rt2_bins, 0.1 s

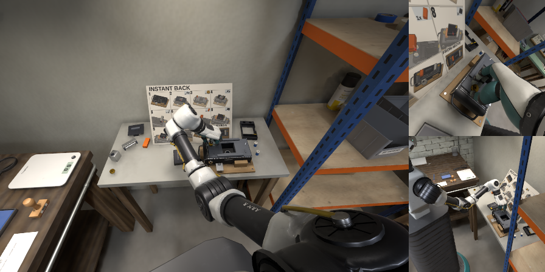R 530 -295 940, 0 0 -100, -20 -98 0, 13, tips 15 32 124, 24 60 125, 6 60 125, -10 42 56, -22 42 51. Base. Head -26 46. Camera 67 -37 1537, 63 -30 -72, -44 -90 0

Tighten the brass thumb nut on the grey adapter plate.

0 128 128 128 128 128 100 255 128 128 128 128 128 128 128 128 128 128 128 128 128 128 128 128 128 128 128 128
